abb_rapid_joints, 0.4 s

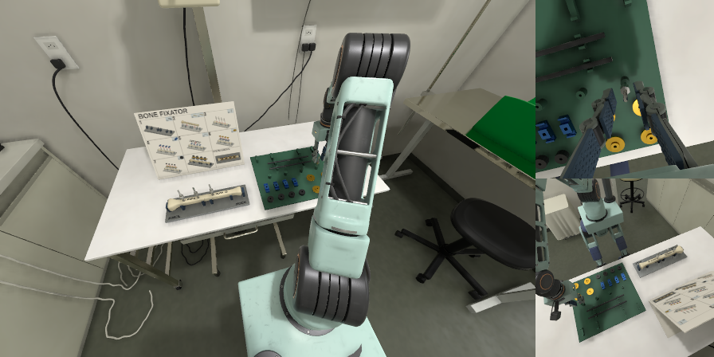R joints 26 41 -3 87 0 51 -28, 527 -273 849, 1 -3 -100, -1 -100 3, 29. Torso joints 289. Base. Camera -5 116 1421, 62 -16 -76, -26 -97 0
MoveAbsJ [26.4,40.6,-2.5,87.0,0.3,50.7,-28.2], vmax, fine, tool0;
g_MoveTo 29.0;
Set_torso [289.3];
Set_base [0.0,0.0,0.0];

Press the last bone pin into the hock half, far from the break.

MoveAbsJ [26.4,42.3,-2.5,87.7,0.3,48.1,-28.1], vmax, fine, tool0;
